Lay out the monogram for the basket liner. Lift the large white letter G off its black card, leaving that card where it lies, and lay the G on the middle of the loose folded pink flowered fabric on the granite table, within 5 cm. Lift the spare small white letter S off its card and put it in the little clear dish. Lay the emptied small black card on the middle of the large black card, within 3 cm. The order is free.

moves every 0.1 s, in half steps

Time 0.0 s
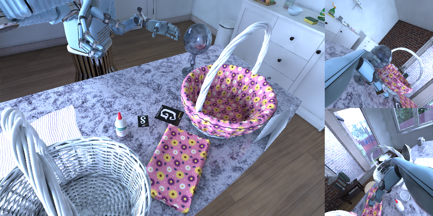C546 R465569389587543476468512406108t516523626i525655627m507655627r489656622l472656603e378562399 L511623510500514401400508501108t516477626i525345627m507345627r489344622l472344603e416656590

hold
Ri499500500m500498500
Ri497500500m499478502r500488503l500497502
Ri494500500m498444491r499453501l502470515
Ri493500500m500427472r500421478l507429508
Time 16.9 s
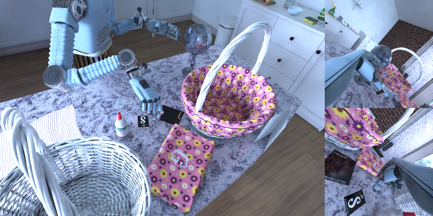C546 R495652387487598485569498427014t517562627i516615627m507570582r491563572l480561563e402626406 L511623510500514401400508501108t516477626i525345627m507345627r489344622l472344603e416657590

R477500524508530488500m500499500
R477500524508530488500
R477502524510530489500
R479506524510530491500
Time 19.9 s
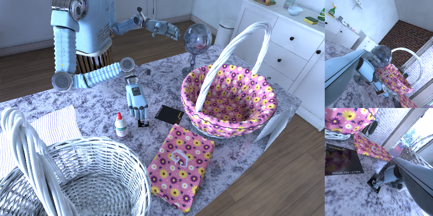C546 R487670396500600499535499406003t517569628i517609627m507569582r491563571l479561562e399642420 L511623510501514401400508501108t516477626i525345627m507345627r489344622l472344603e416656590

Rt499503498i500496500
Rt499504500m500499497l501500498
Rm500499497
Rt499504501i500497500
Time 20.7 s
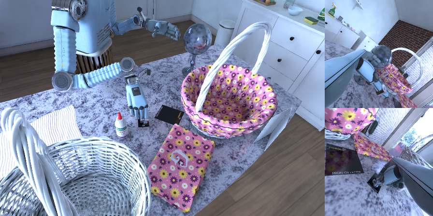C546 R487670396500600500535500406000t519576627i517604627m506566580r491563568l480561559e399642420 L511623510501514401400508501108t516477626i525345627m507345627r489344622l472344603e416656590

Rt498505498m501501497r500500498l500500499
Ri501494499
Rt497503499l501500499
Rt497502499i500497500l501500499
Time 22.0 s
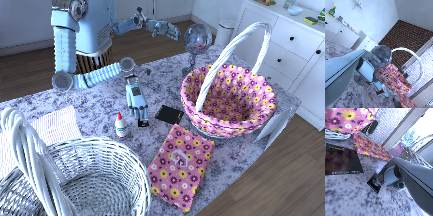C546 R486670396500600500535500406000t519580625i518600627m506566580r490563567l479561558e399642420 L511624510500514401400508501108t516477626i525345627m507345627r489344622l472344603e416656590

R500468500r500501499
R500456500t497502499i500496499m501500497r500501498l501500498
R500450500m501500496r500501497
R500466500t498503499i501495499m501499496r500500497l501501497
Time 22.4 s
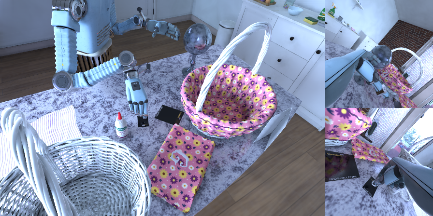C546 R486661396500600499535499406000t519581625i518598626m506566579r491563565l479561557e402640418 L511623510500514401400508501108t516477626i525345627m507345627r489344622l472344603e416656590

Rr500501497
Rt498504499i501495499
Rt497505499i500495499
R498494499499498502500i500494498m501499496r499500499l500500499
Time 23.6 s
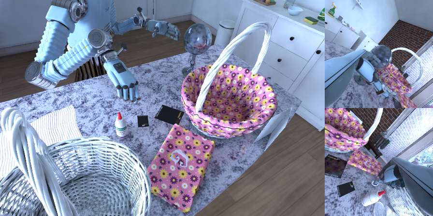C546 R474630384493600495570502429000t519583625i518595627m507568577r491564562l479562554e385621405 L511623510500514401400508501108t516477626i525345627m507345627r489344622l472344603e416656590

R436472440498466506500t498512495i502487496
R431498436496466505500t499513494i502486495m501499496
R435530437496466505500
R441554444498468506500t499515493i503482494m501499496r500500499
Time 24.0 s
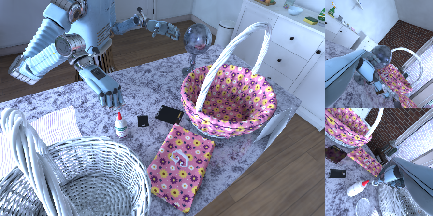C546 R460629370491599491587504450000t519583625i518595627m507567576r491564562l479562554e369620410 L511623510500514401400508501108t516477626i525345627m507345627r489344622l472344603e416656591

R450570453498468506500e464522532
R461580461496466505500t499516493i504481494m501499496r499500498l500500499
R468590470496466507500
R474592476496466507500
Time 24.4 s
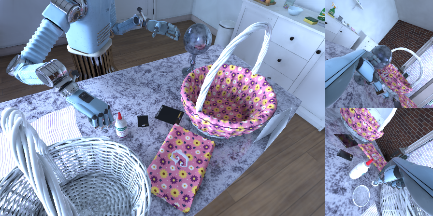C546 R451647361489599487596507474000t519583625i518595627m507568576r490564560l478562553e363623415 L511623510500514401400508501108t516477626i525345627m507345627r489344622l472344603e416657590

R482588485496470505500t499518491i504480492m500499496r500501499l501500499
R489578490496476505500
R493560496499486504500
R496542499t499519491i504478491r500501499l500500499
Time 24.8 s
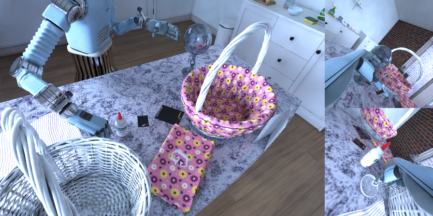C546 R448664358488598484599510491000t519584625i518595627m506567576r490564559l479562552e364626417 L511623510501514401400508501108t516477626i525345627m507345627r489344622l472344603e416657590

R498530499
R498520499
R497514501m501499496r499500499l501500499
hold
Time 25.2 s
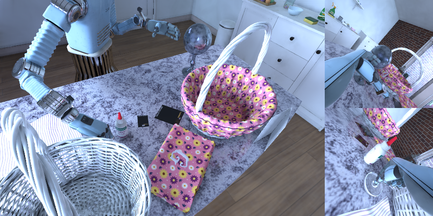C546 R448669358488598484599510491000t519584625i519595627m506569575r490565558l478562552e365628418 L511624510501514401400508501108t516477626i525345627m507345627r489344622l472344603e416657590

hold
hold
hold
R500500500t500510496i502488496m500499498
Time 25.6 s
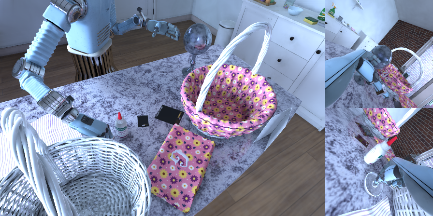C546 R448669358488598484599510491000t519584625i519595627m507569575r490564558l478562551e365628418 L511623510500514401400508501108t516477626i525345627m507345627r489344622l472344603e416657590

Rt500501500i500499500m500499500l500500501
Rt500498501i500502500l500500501
Rt499497501i499504500m500500499l501500500
Rt498492502i498509500m501501501r500500502l501500502
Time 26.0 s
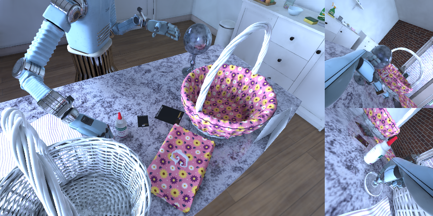C546 R448669358488598484599510491000t520582626i518598628m506568576r490564558l478562552e365628418 L511623510500514401400508501108t516477626i525345627m507345627r489344622l472344603e416657590

Rt497482502i498518499m501501503r500499506l502498504
Rt497485500i498518499r500499505l502497506
Rt497493499i499507500m501501503r500499508l501499506
Rt498499498i500497500m501501503r500501505
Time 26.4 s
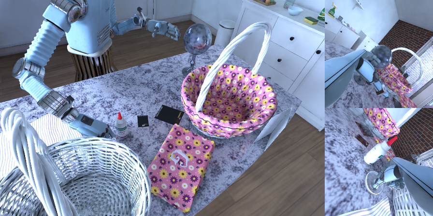C546 R448669358488598484599510491007t519568628i516616627m506568578r490563564l479560558e365628418 L511623510500514401400508501108t516477626i525345627m507345627r489344622l472344603e416657590

Rt497500498m501501503r500501504l501501504
Rt498498499r500500503
Rm500500501r500500503
Rl501500501
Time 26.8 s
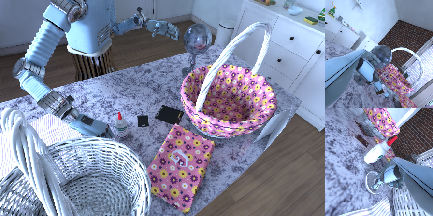C546 R448669358488598484599510491009t517565627i516611627m507570582r490564569l479560562e365628418 L511623510500514401400508501108t516477626i525345627m507345627r489344622l472344603e416657590

Rt499502499r500500502l501500501
R500498500
R500494500
R500490500
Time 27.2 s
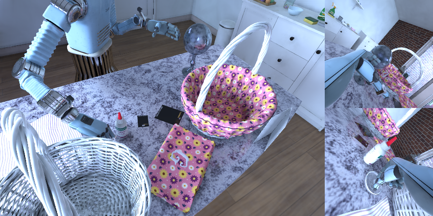C546 R448668358488598484599510491008t517566627i516611627m507570582r490564571l479560563e365628418 L511623510500514401400508501108t516477626i525345627m507345627r489344622l472344603e416657590

R499486502
R499480502
R500472500
R500464500m499499500
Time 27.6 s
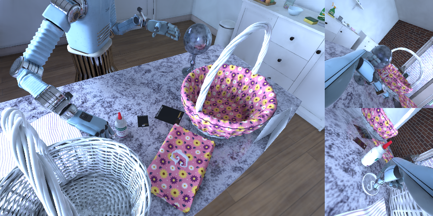C546 R448663358488598484599510491008t517566627i516611627m507570582r490564571l479560563e364626417 L511623510500514401400508501108t516477626i525345627m507345627r489344622l472344603e416657590

R500458500
R500466500500498500500
R500484500
hold
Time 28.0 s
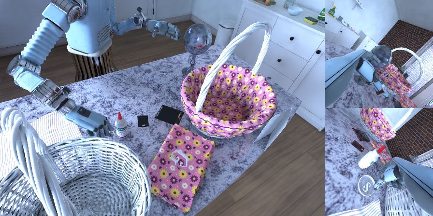C546 R448657358488598483599510492007t517566627i516611627m506570581r490564571l479560563e364624415 L511623510500514401400508501108t516477626i525345627m507345627r489344622l472344603e416657590

hold
Rt506505501i503513501
Rt506510500m501499500
Rt505510500i503513501
Rt502512498i505513500
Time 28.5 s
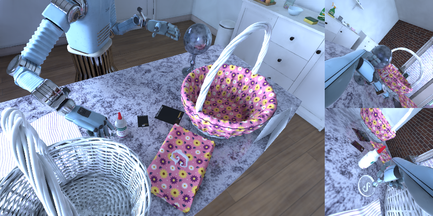C546 R448657358488598483599510492005t522575627i519623628m507569582r490564571l479560563e364624415 L511623510500514401400508501108t516477626i525345627m507345627r489344622l472344603e416657590

Rt501512497i505513499
Rt501512496i504513499
Rt501509496i502510499
Rt501507497i501507499
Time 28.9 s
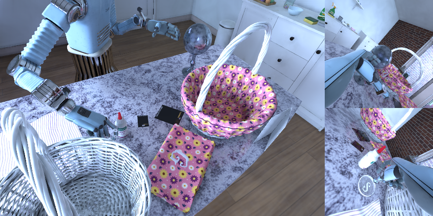C546 R448657358488598483599510492000t524588623i524639628m507569581r490564571l479560563e364624415 L511623510500514401400508501108t516477626i525345627m507345627r489344622l472344603e416657590

Rt501503499i501506500
Rt500499501
Rt500499500
Rt500501499
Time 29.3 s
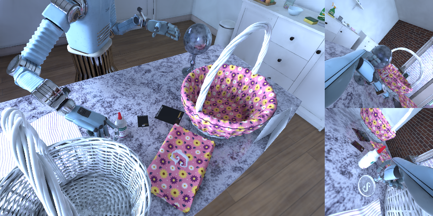C546 R448657358488598483599510492000t525590623i525645627m507569581r490564571l479560563e364624415 L511623510500514401400508501108t516477626i525345627m507345627r489344622l472344603e416657590

R499494502498500499500t500499501
R504466508494498498500
R510434514491494495500t500499501
R516416520489492494500
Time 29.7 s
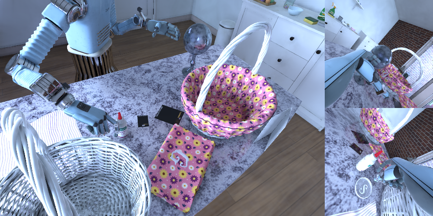C546 R449650360491597479599508494001t525590623i525645628m507569581r490564571l479560563e363622415 L511623510500514401400508501108t516477626i525345627m507345627r489344622l472344603e416657590

R519412525489492496500
R526410530487492494500t500499500
R530412536487492494500
R538420543487492494500
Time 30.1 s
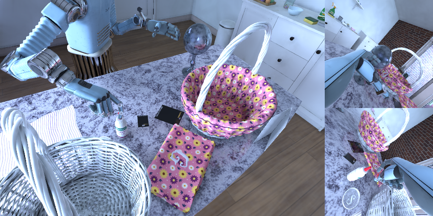C546 R455630366496595470600503499001t525589623i525645628m507569581r490564571l479560563e362616412 L511623510500514401400508501108t516477626i525345627m507345627r489344622l472344603e416657590

R546432550487492494500t500499501
R554454559487492494500e524496485
R559480567487492494500
R558516564487490494500t500502499
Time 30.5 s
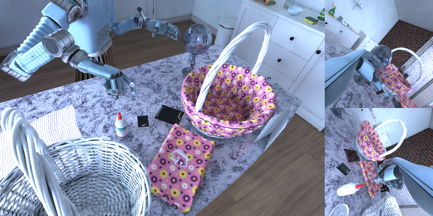C546 R467620378502592460600499504002t525588624i525645628m507569581r490564571l479560563e367615408 L511623510501514401400508501108t516477626i525345627m507345627r489344622l472344603e416656590

R554548559487490494500t500502499
R543572548488492492500t500501500
R533584541488492492500t500499501
R525592532487490494500
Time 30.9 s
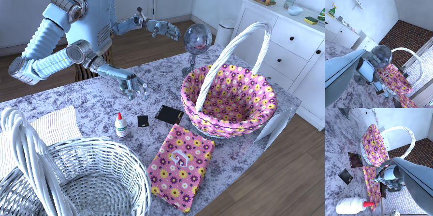C546 R477634388509587452599495511001t525589623i525645628m507569581r490564571l479560563e368624413 L511624510501514401400508501108t516477626i525345627m507345627r489344622l472344603e416657590

R519594524487490494500
R513586517489492494500t499499501
R506572513491494495500
R502546507495496496500t499499501
